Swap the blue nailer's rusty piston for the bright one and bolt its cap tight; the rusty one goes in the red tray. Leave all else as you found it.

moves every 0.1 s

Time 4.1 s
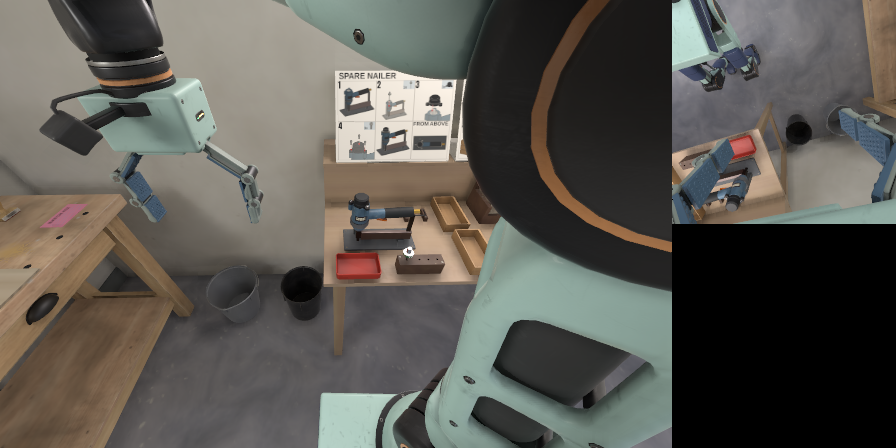C544 R448564317499600500400499501138e520503267

hold
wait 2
Re502500503
hold
Re503500504
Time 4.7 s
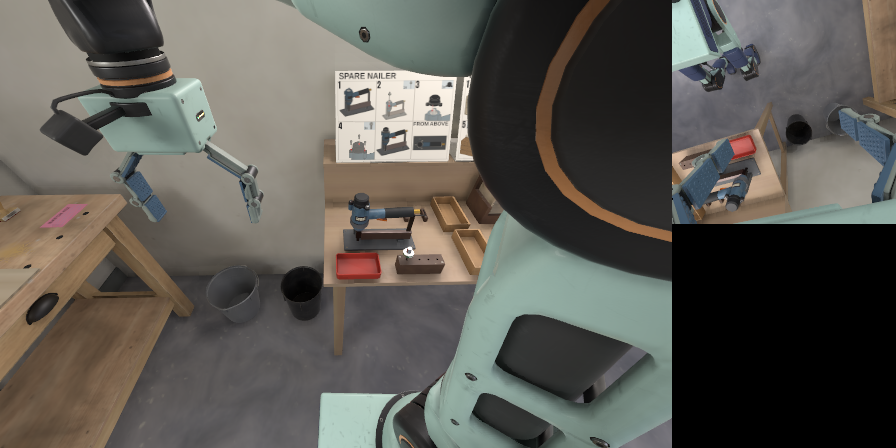C544 R448564317499600500400499502138e521503268

hold
hold
hold
hold
B501499500
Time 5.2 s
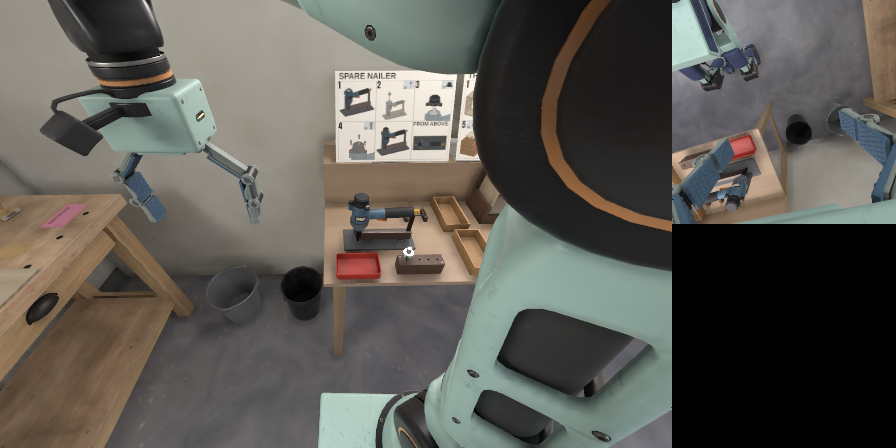C544 R448564317499600500400499502138e521503268

B502494500
B504487500
B507481500
B509476500
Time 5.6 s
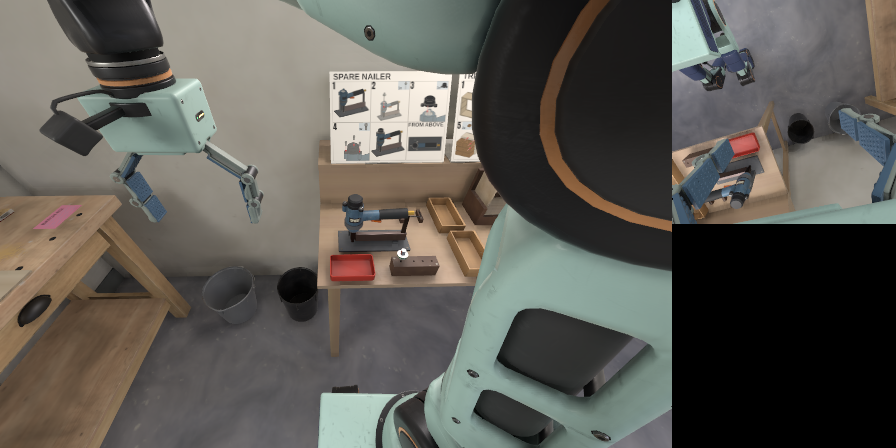C544 R448563317499600500400499502138e520503268

B511471501
B511468501
B512466501
B512466500
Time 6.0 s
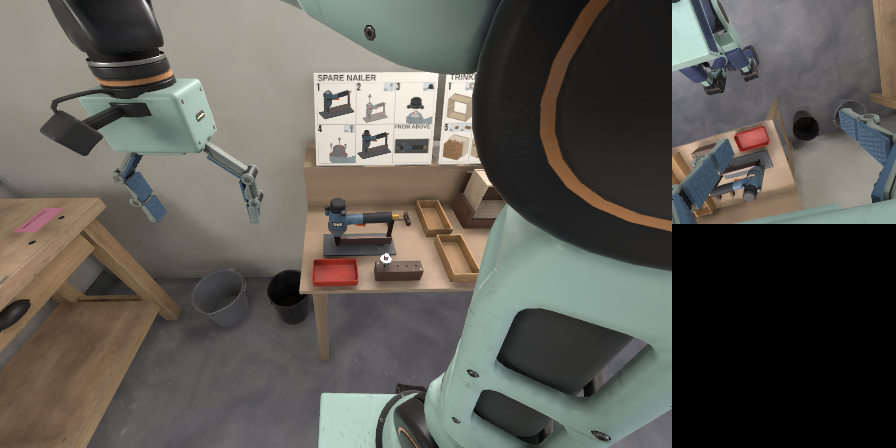C544 R448563317499600500400499502138e521503268

B513466500
B512468500
B511471501
B508475501
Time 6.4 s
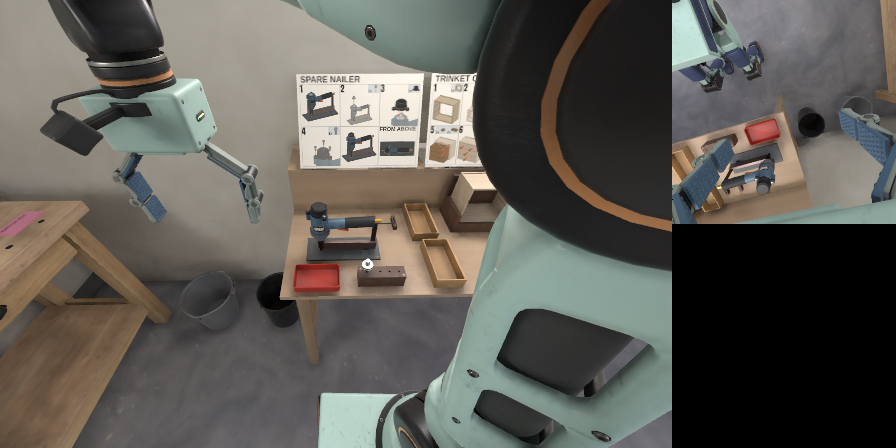C544 R448564317499600500400499502138e520503268

B506481500
B504488500
B503494500
hold
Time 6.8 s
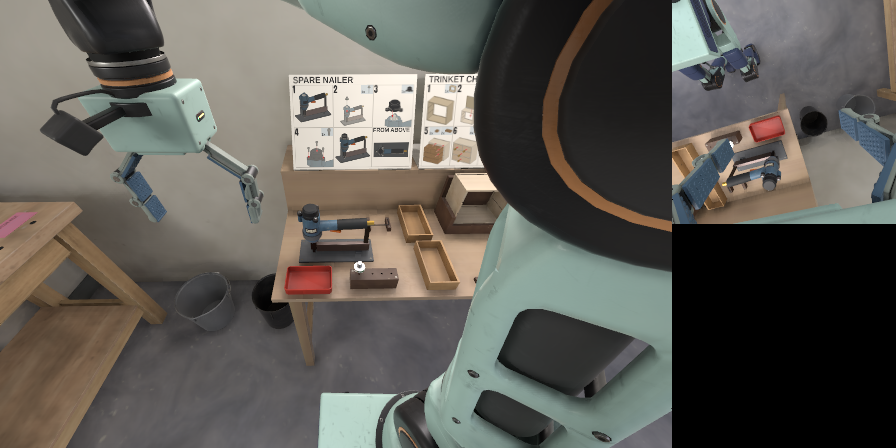C544 R448564317499600500400499502138e521503268

hold
hold
hold
hold
R507504505499502501460
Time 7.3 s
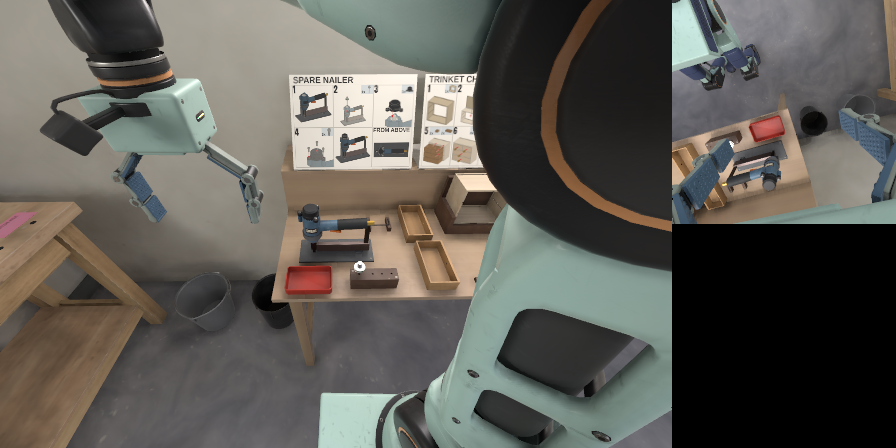C544 R448564317499600500400499502138e521503268

R515509511498505502460
R528515521496509504460
R539521530494513506460
R546525535493515507460
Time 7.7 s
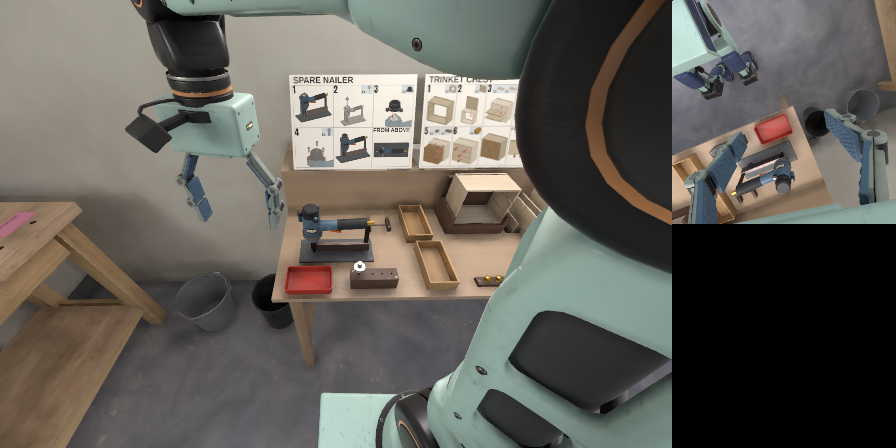C544 R459570326493600495401494514102e525503266

R548526537493516506460
R548527537493517506460
R547527537493517507460
R548527537494516507474
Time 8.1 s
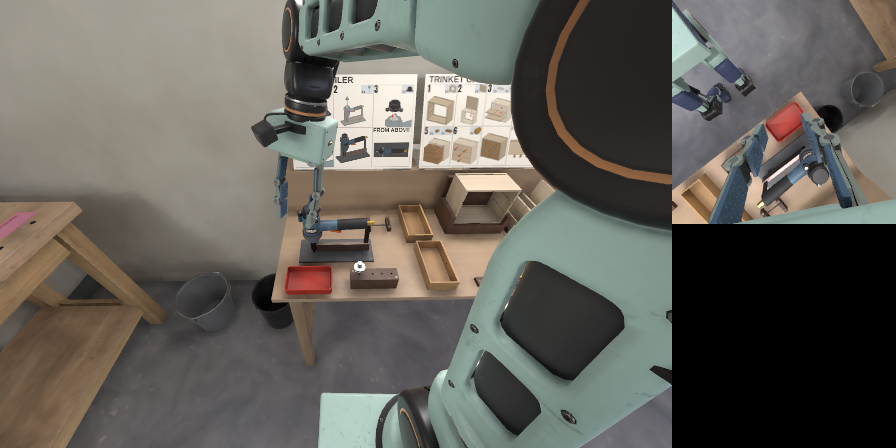C544 R480581342480597487409487540044e528503271

R548527537494516506500
R547526537494516506500
R547526537494516506500
R548527537494516506500
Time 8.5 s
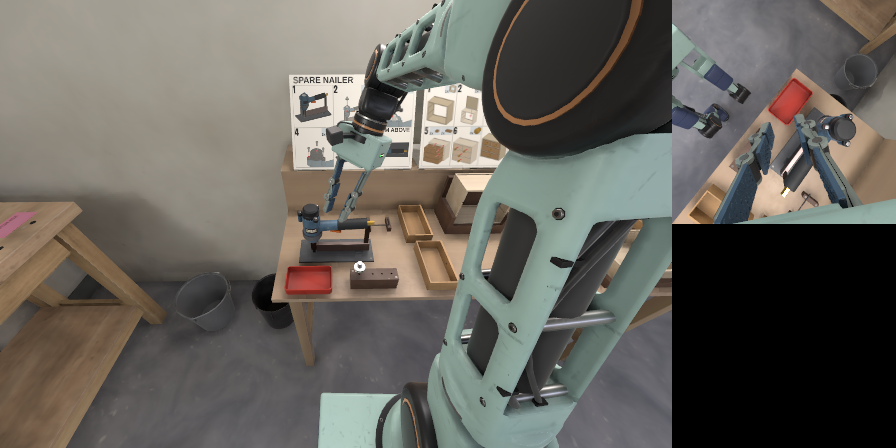C544 R501593358467593484423484561032e532507285

R548527538494516506500
R548527538494516506500
R549527538493517506500
R548527538493517506500
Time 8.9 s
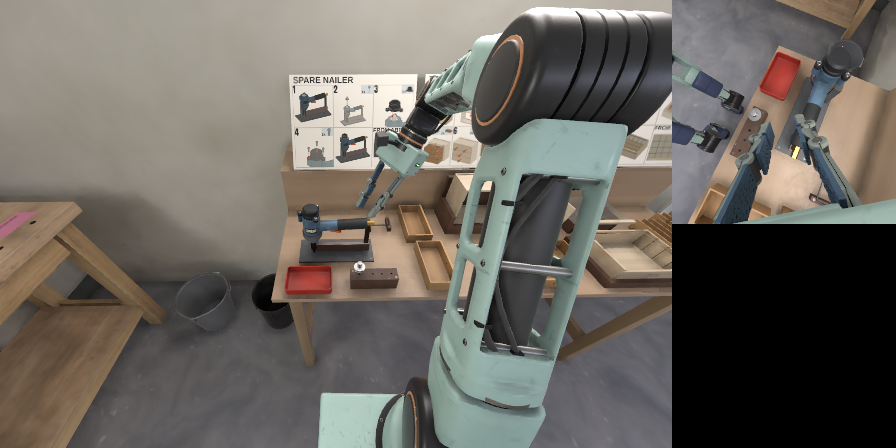C544 R522605375455588483442485580032e542516304

R548527538494516506500
R548527538494516507500
R546527537494517507500
R539530536495516506500
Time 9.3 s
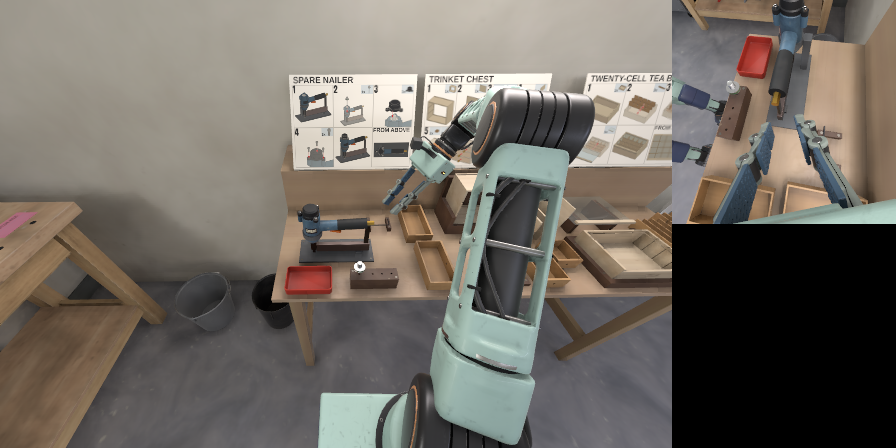C544 R543617391442580487464489593032e555534321

R530533533495515505500
R519539530495515505500
R508543526495514505500
R499545523496512505500
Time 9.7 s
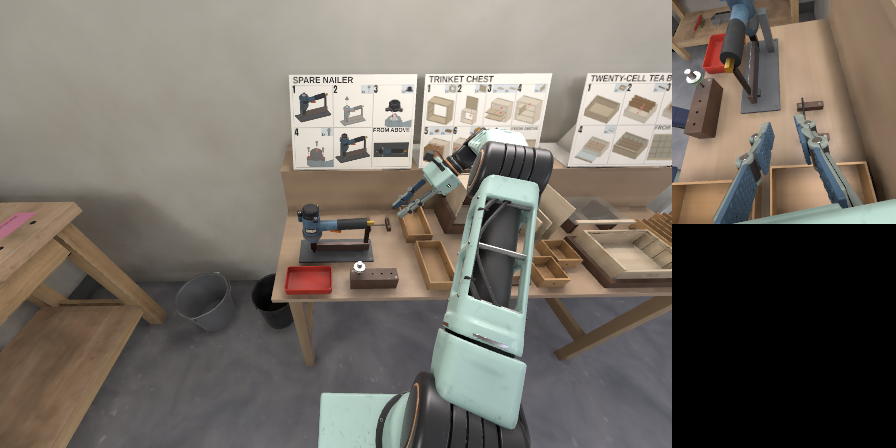C544 R552633404434575493485496599032e565555331

R494543520496511504500
R494532515497509503500
R496519510499506502500
R498508505
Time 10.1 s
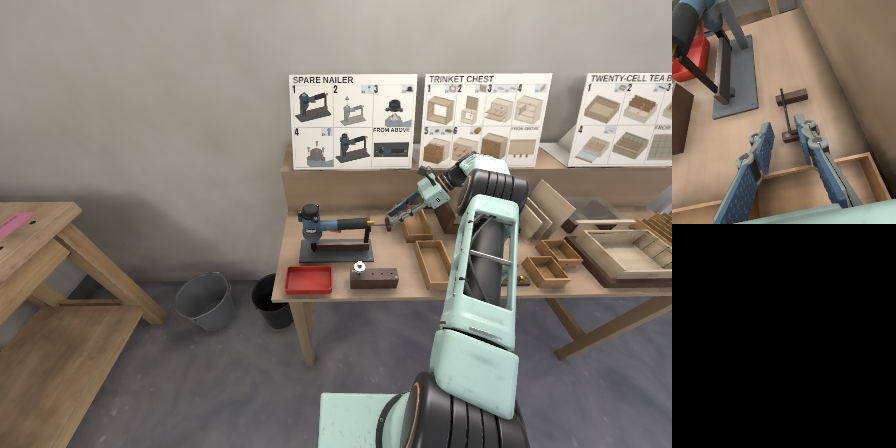C544 R551647410429571498498501600032e567569335

R499502502
hold
hold
R493506500500500500486
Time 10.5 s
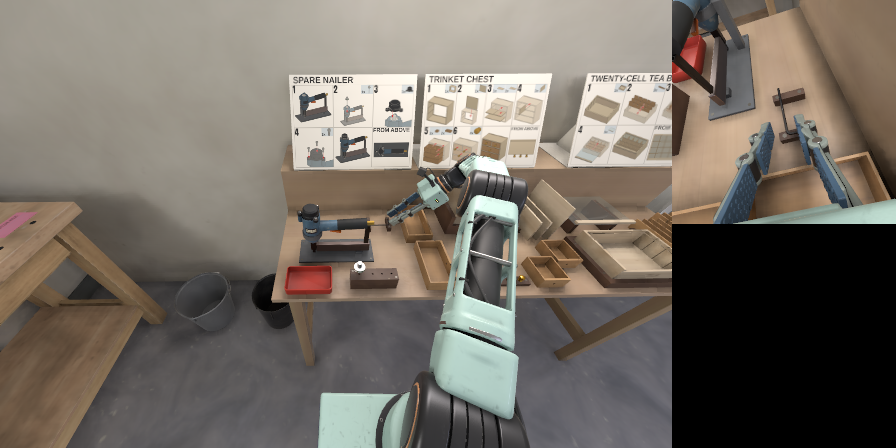C544 R550648411429571499498500600032e567569335

R487512500
R482516501
R482516501500501500500
R486513500
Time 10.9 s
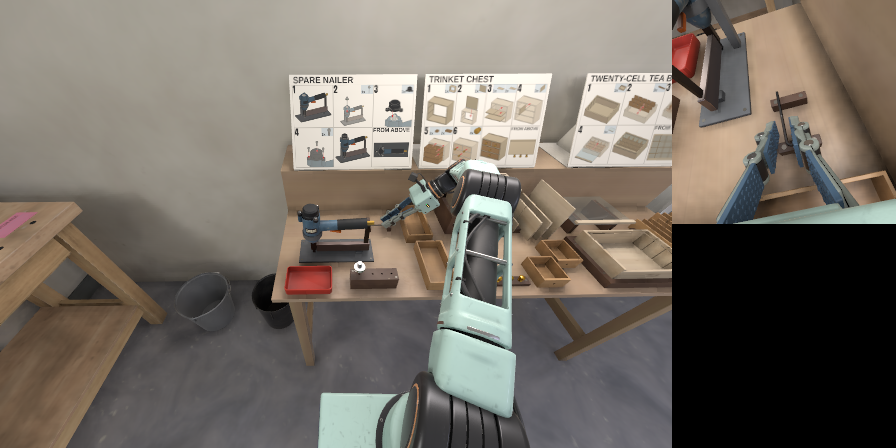C544 R544654411429570499499500600018e565569336

R492509499
R497504500
hold
R500500500
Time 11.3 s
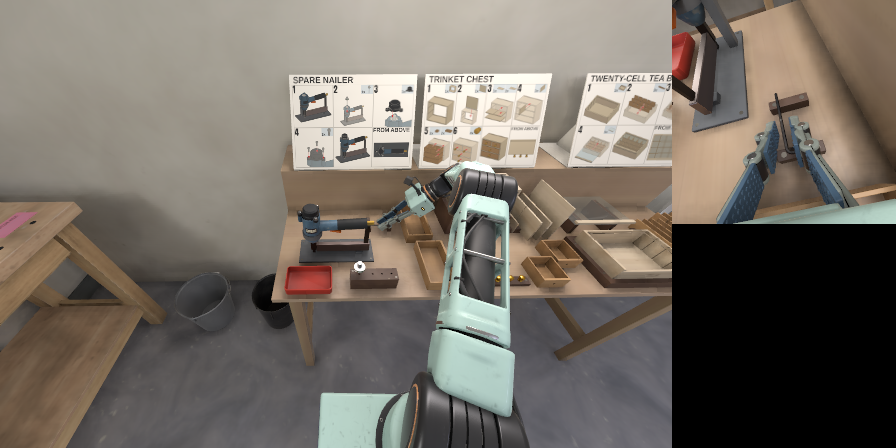C544 R541656411429570499499500600018e564569337

R500500500500500500482
R500500500
hold
hold
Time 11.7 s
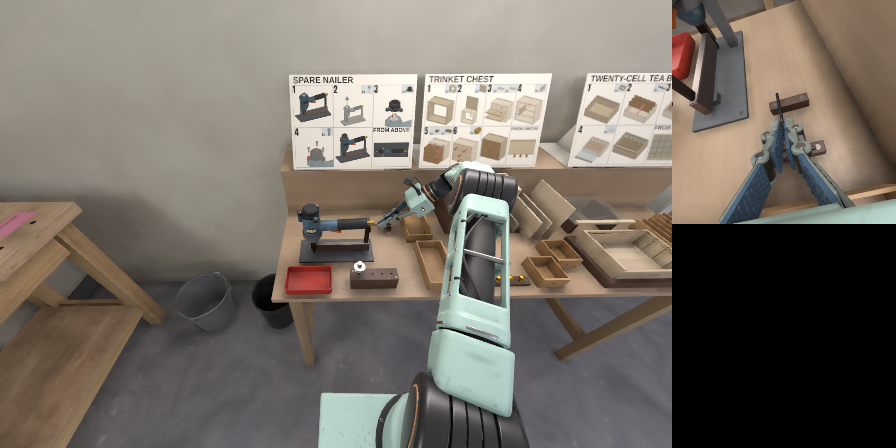C544 R541656411429570499499500600004e564569337

hold
hold
hold
hold
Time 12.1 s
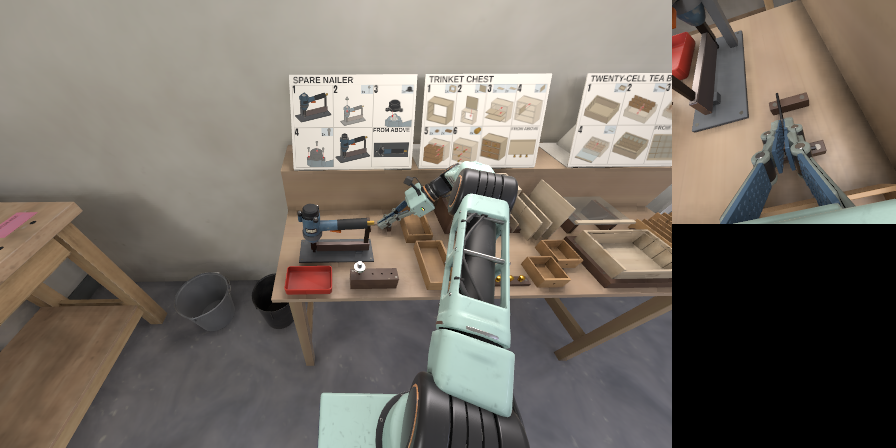C544 R541656411429570499499500600003e564569337

R500490500
R500478500502498500500
R498464498512488500500
R495455496523476500500
